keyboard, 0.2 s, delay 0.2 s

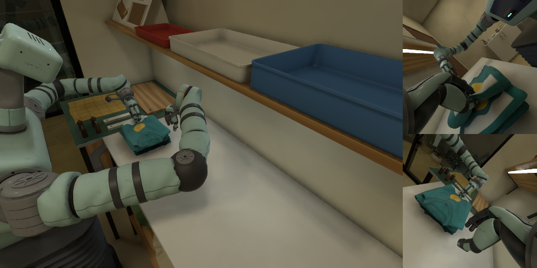R -118 480 747, -8 99 12, -54 -14 83, 28, tips 13 19 104, 18 59 105, 3 60 105. L -299 537 883, 26 89 -38, -54 46 70, 1, tips 13 -34 103, 18 -48 104, 3 -49 104. Base. Camera 609, -1 57 82, 100 1 0

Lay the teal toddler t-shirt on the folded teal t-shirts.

R> x1 L> a3 f3 w4 x1
